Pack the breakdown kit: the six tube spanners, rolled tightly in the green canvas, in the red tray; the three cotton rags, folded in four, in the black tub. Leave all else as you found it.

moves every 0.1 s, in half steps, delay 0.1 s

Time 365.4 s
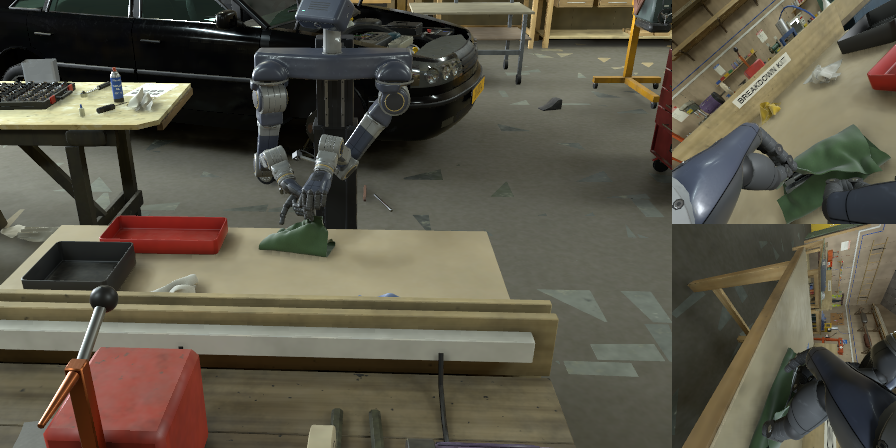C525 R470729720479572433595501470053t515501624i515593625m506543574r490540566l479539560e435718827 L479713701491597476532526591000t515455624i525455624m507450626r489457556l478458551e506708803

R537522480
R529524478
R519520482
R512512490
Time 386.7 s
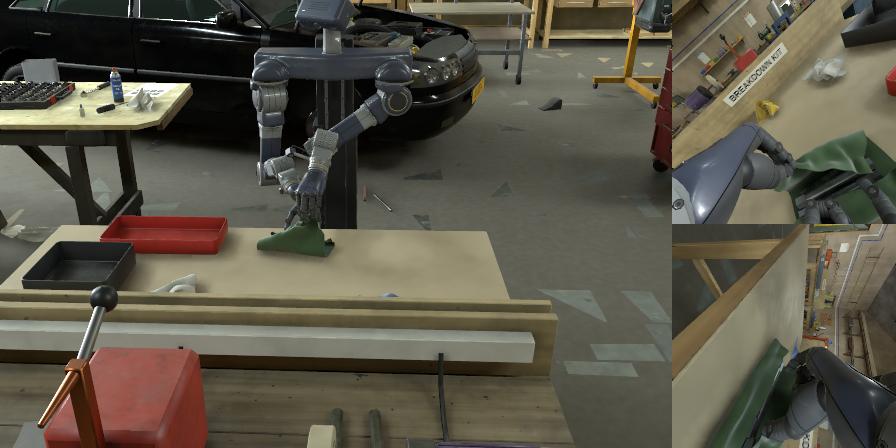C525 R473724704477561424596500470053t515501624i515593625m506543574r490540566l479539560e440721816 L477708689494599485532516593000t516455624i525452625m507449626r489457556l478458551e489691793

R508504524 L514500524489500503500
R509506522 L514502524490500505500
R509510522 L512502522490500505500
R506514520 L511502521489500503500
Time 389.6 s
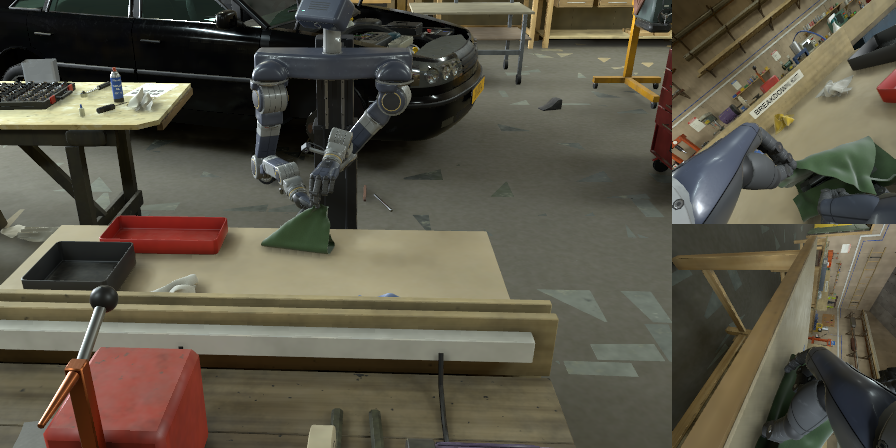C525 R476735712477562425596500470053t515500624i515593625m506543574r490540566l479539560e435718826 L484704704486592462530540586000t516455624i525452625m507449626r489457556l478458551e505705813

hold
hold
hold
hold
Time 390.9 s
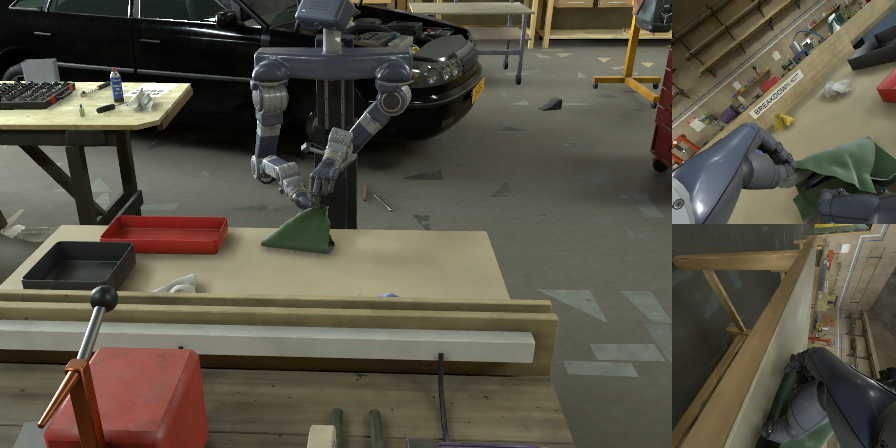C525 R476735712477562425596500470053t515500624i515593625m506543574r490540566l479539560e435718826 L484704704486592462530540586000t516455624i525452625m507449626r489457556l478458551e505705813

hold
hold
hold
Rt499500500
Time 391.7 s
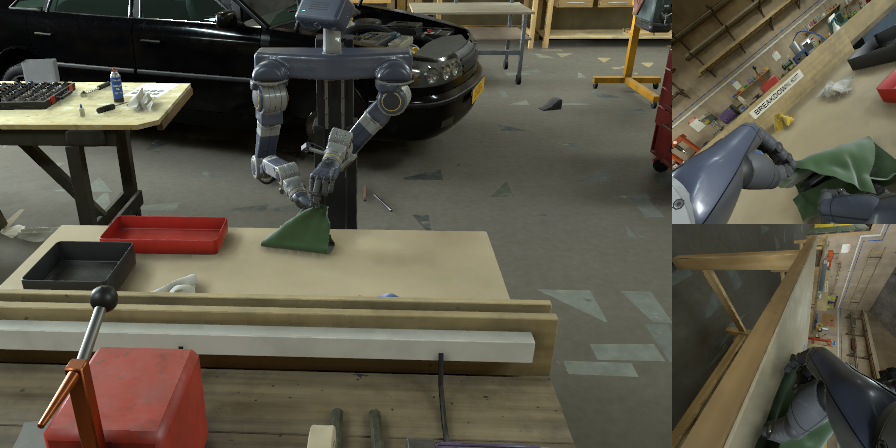C525 R476735712477562425596500470053t515500624i515593625m506543574r490540566l479539560e435718826 L484704704486592462530540586000t516455624i525452625m507449626r489457556l478458551e505705813

hold
hold
hold
hold
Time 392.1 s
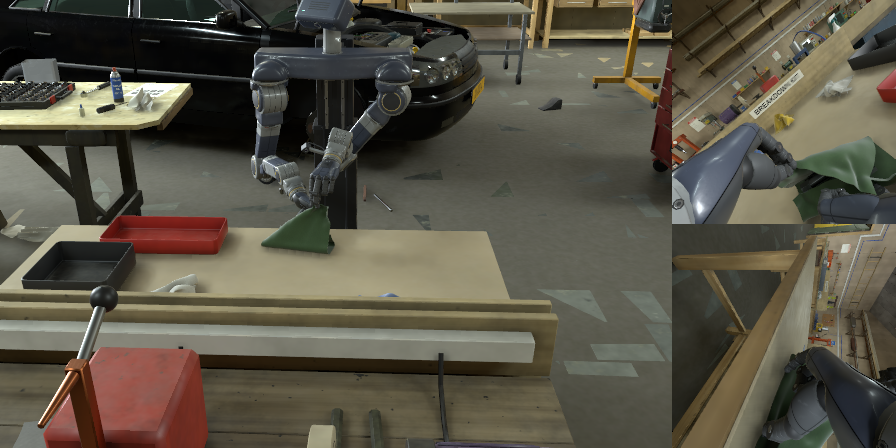C525 R476735712477562425596500470053t515500624i515593625m506543574r490540566l479539560e435718826 L484704704486592462530540586000t516455624i525452625m507449626r489457556l478458551e505705813

hold
hold
hold
hold
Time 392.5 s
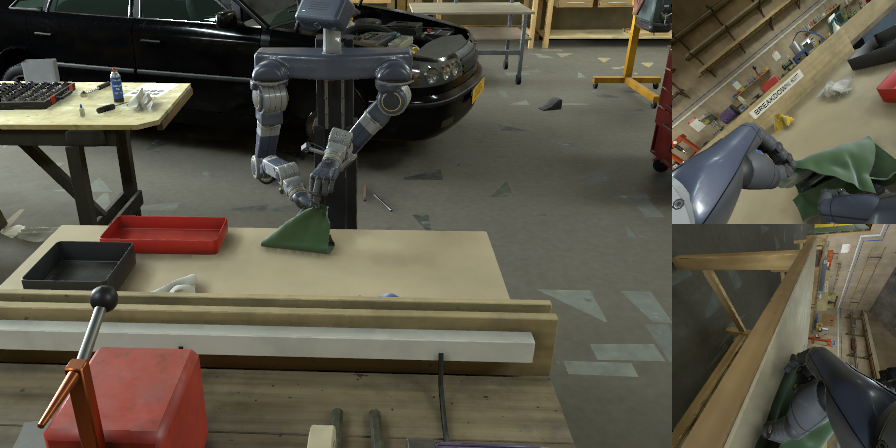C525 R476735712477562425596500470053t515500624i515593625m506543574r490540566l479539560e435718826 L484704704486592462530540586000t516455624i525452625m507449626r489457556l478458551e505705813

hold
hold
hold
hold
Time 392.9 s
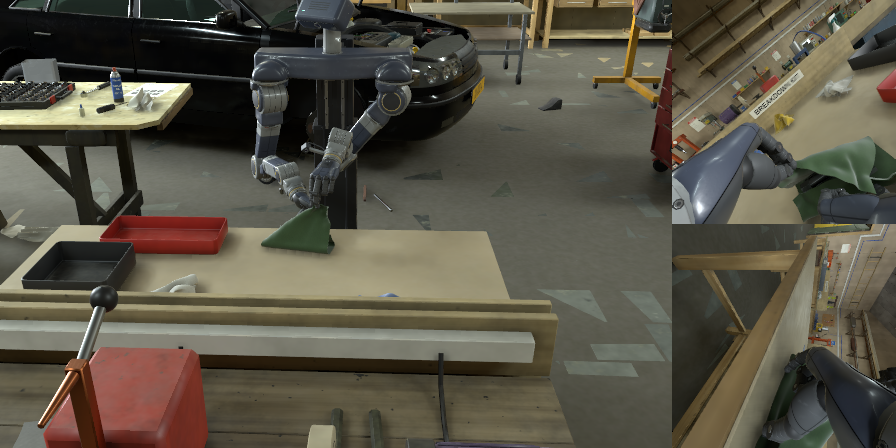C525 R476735712477562425596500470053t515500624i515593625m506543574r490540566l479539560e435718826 L484704704486592462530540586000t516455624i525452625m507449626r489457556l478458551e505705813

hold
hold
hold
hold
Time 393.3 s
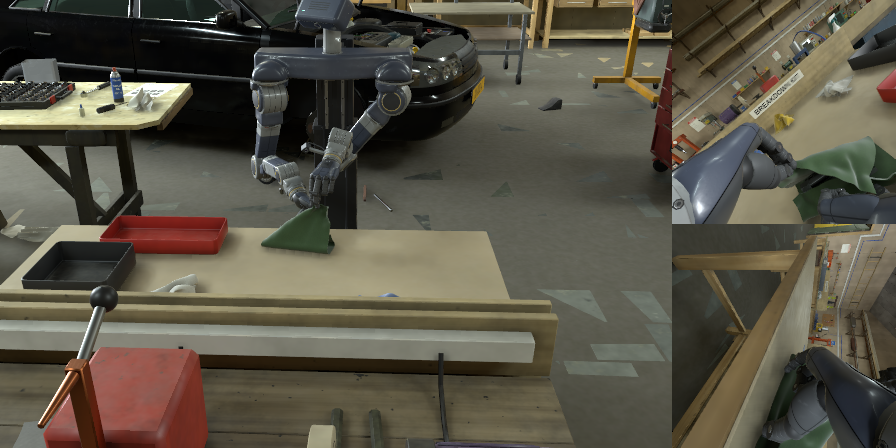C525 R476735712477562425596500470053t515500624i515593625m506543574r490540566l479539560e435718826 L484704704486592462530540586000t516455624i525452625m507449626r489457556l478458551e505705813

hold
hold
hold
hold
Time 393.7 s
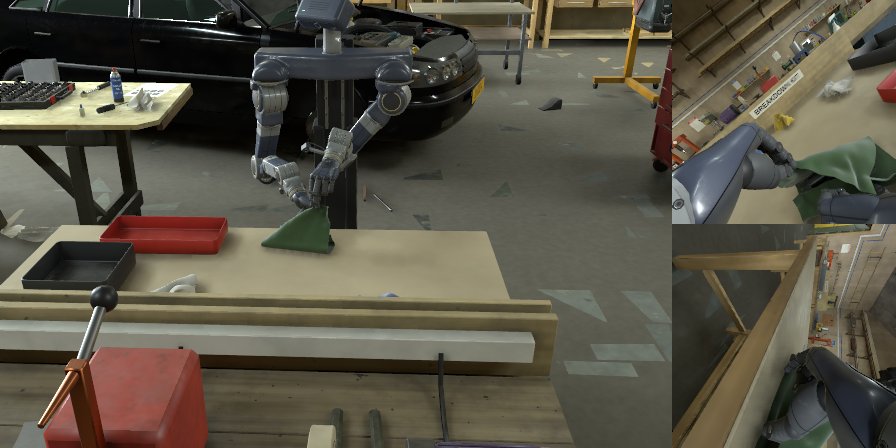C525 R476735712477562425596500470053t515500624i515593625m506543574r490540566l479539560e435718826 L484704704486592462530540586000t516455624i525452625m507449626r489457556l478458551e505705813

L502496504
L503494506497500500500
L503492508
L505492510
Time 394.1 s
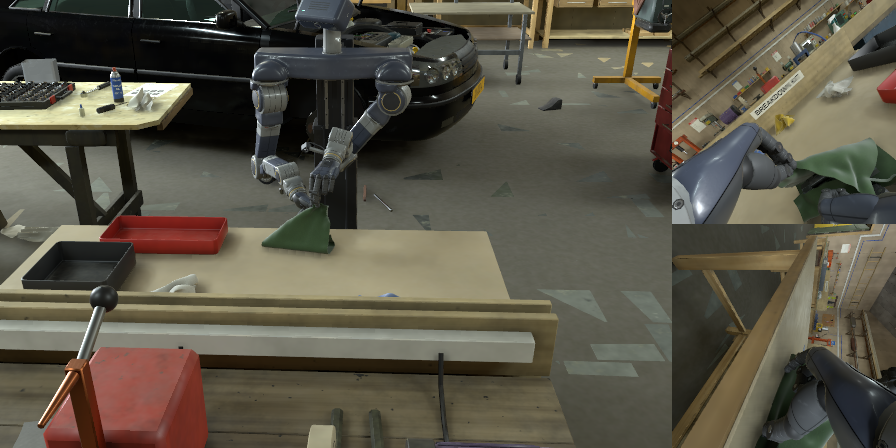C525 R476735712477562425596500470053t515500624i515593625m506543574r490540566l479539560e435718826 L485703705486591461530541586000t516455624i525452625m507449626r489457556l478458551e505705814

L505494510
L505494510499500501500
L505492510497500500500t501485494i497508497m498510495
L503492508t501482492i496509496m498511494
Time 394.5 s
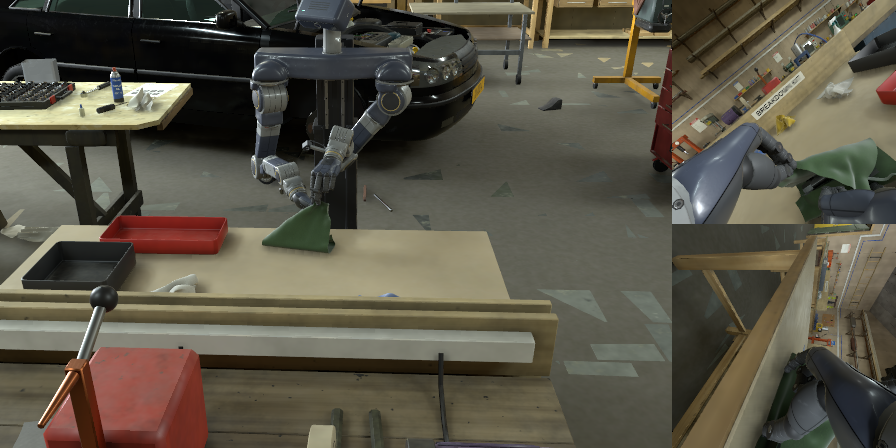C525 R476735712477562425596500470053t515500624i515593625m506543574r490540566l479539560e435718826 L485702707486591460530542586000t516455624i525453625m507449626r489457556l478458551e506705815

Rt501500500 L503494508t502480491i495510496m498513493
Lt503477489i495511495m498514492
Lt503475487i496513494m498515491
Lt505474486i496514493
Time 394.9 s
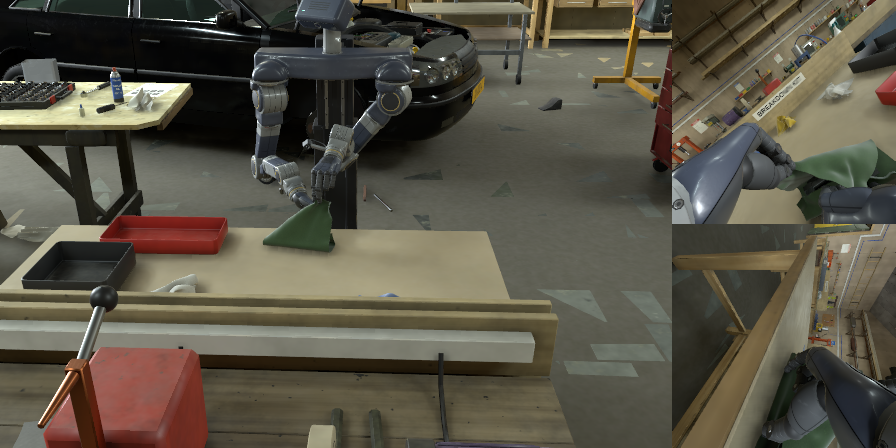C525 R476735712477562425596500470053t515500624i515593625m506543574r490540566l479539560e435718826 L485702707486591460530542586000t514455624i522453625m505450626r489457556l478458551e506705816

hold
hold
Lt504474487i495511495
hold
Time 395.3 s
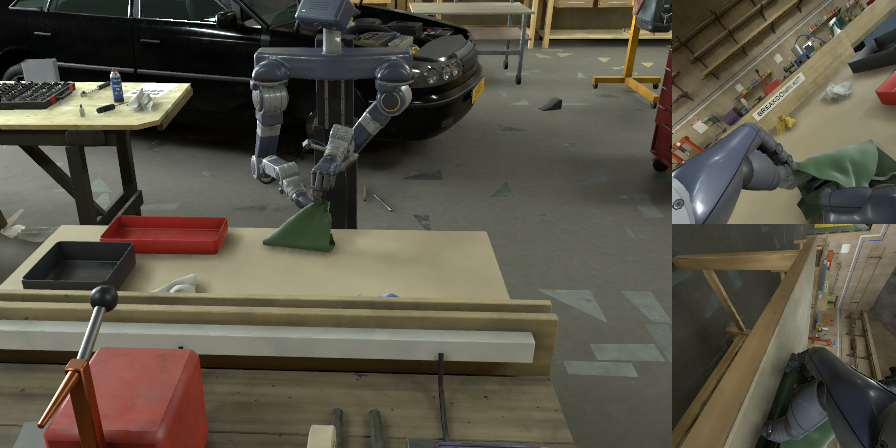C525 R476735712477562425596500470053t515500624i515593625m506543574r490540566l479539560e435718826 L485702707486591460530542586000t515455624i525455624m507450626r489457556l478458551e506705816

hold
hold
R499498504499500501500
R498496509496500502500t500501500
R498496514493500502500
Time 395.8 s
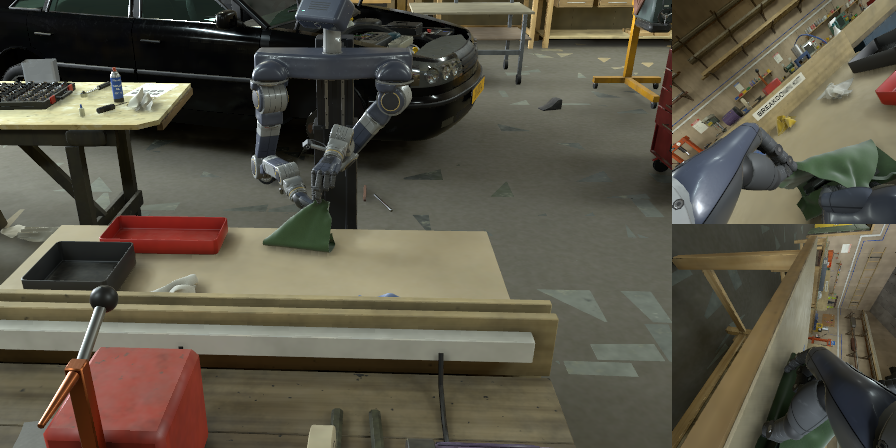C525 R476735713476561424596501470053t515500624i515593625m506543574r490540566l479539560e434718827 L485702707486591460530542586000t515455624i525456624m507450626r489457556l478458551e506705816

R495496517493500502500t499500500
R494496516492500503500t500499500
R492494514489500503500
R491496513489500503500
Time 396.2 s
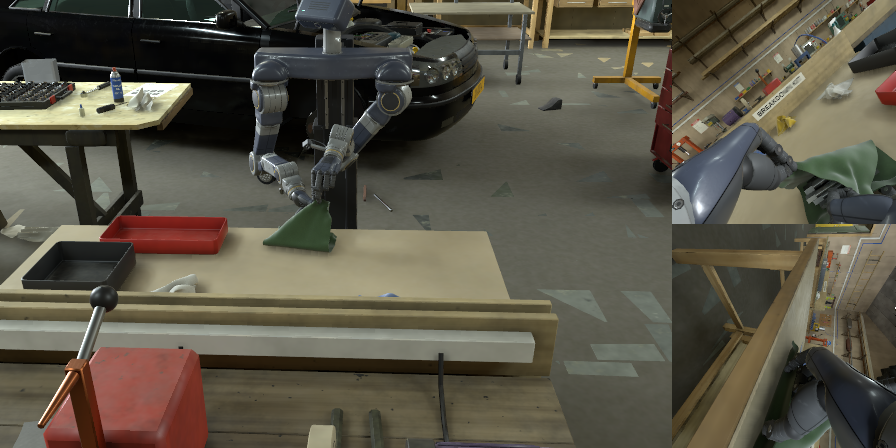C525 R474734716475556421596500470053t515500624i515593625m506543574r490540566l479539560e431715832 L485702707486591460530542586000t515455624i525456624m507450626r489457556l478458551e506705816

R491496513486500503500
R491494510485500505500
R490494505485500505500
R493494496
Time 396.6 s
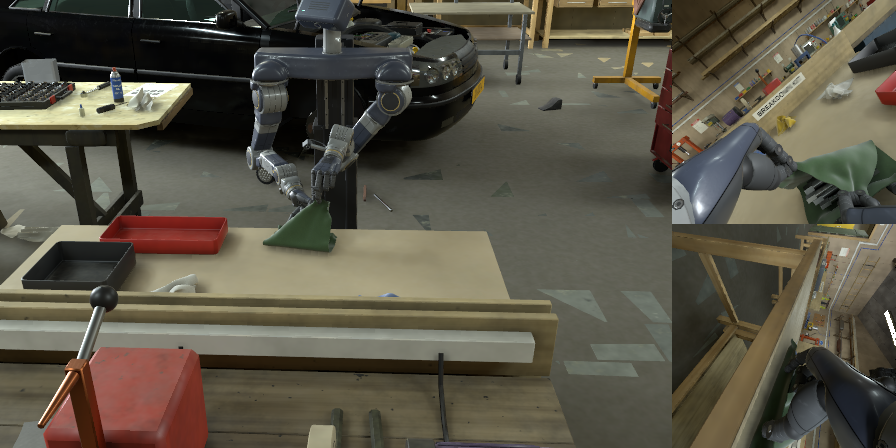C525 R472732717474547416596500470053t515500624i515593625m506543574r490540566l479539560e429712838 L485702707486591460530542586000t515455624i525456624m507450626r489457556l478458551e506705816

R495494490
R497494489499500501500
R498494487
R497494486
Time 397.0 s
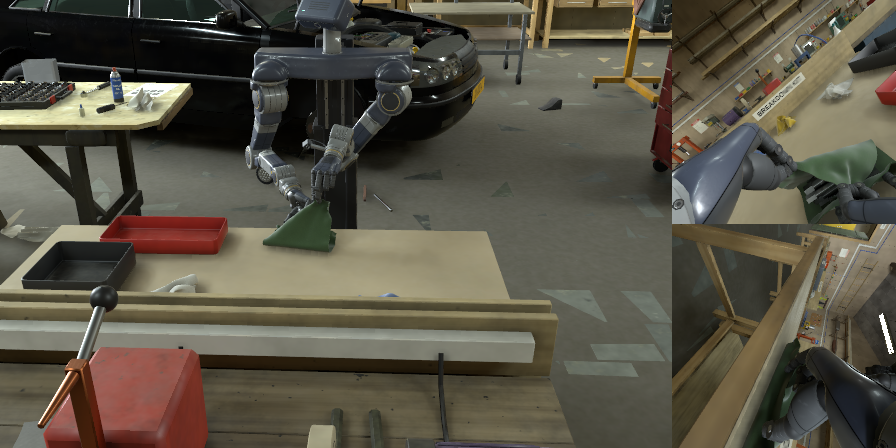C525 R470731715473544414596500471053t515500624i515593625m506543574r490540566l479539560e429713835 L485702707486591460530542586000t515455624i525456624m507450626r489457556l478458551e506705816

R497492489
R498492490
R498490490
R498494493
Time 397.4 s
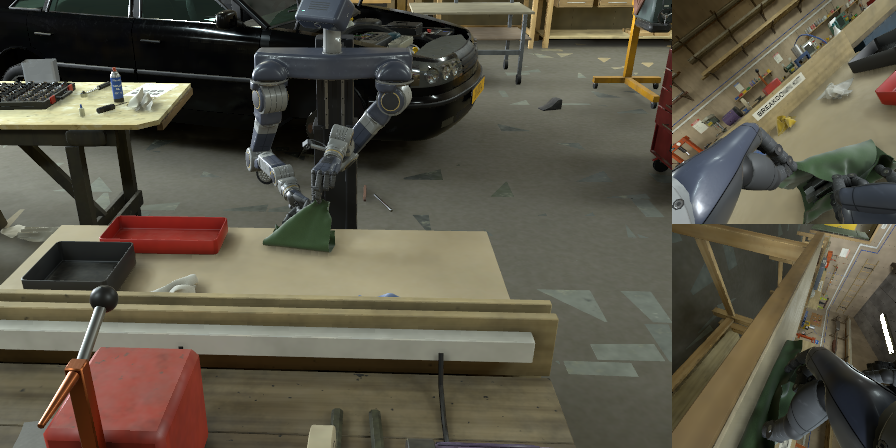C525 R469730712474544414596500471053t515500624i515593625m506543574r490540566l479539560e429714833 L485702707486591460530542586000t515455624i525456624m507450626r489457556l478458551e506705816

R498494496
hold
hold
hold
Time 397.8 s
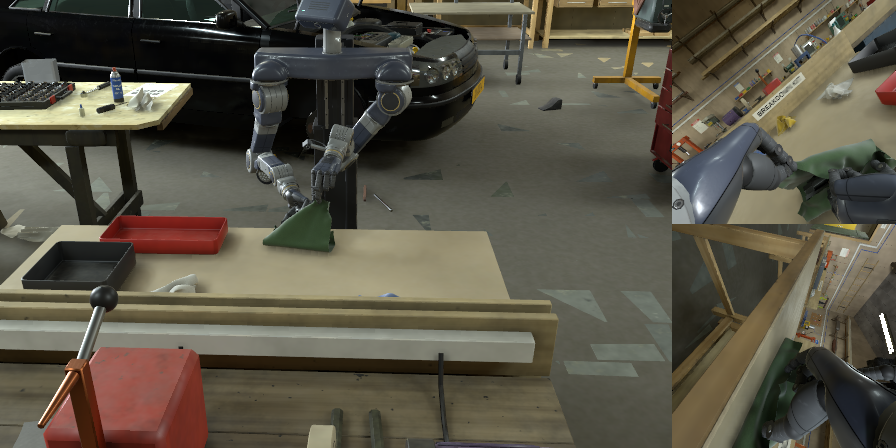C525 R469729711473544414596500471053t515500624i515593625m506543574r490540566l479539560e429715832 L485702707486591460530542586000t515455624i525456624m507450626r489457556l478458551e506705816

hold
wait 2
R502498507
R503498511
R504496517
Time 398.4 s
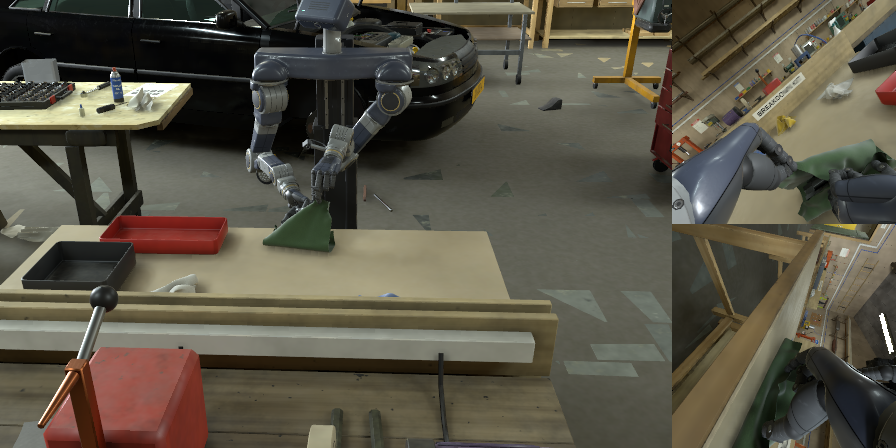C525 R469729712473544414596500470053t515500624i515593625m506543574r490540566l479539560e429714833 L485702707486591460530542586000t515455624i525456624m507450626r489457556l478458551e506705816

R504496520
R501496520
R502494521501500499500
R502494521504500498500
